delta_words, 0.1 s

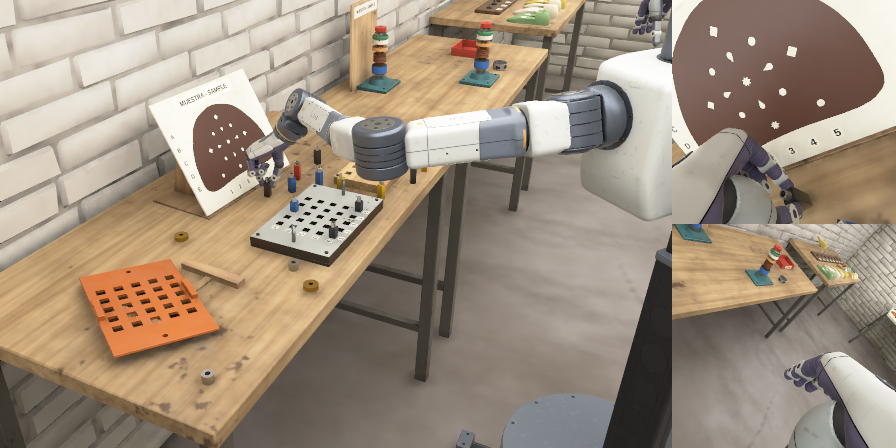R 772 398 1666, 0 100 0, 2 0 100, 96, tips 15 -12 123, 21 106 124, 4 106 125, -13 107 122, -28 104 102. L -161 685 1420, 0 100 0, 97 0 -25, 3, tips 15 -32 125, 16 -58 126, 7 -43 74, -10 -40 66, -21 -39 59. Base. Camera 726, 0 49 87, 100 0 0

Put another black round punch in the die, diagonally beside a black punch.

R right 0 L up 6 close 3t502490496i502510496m500500497r500500497l501500497 B500500500
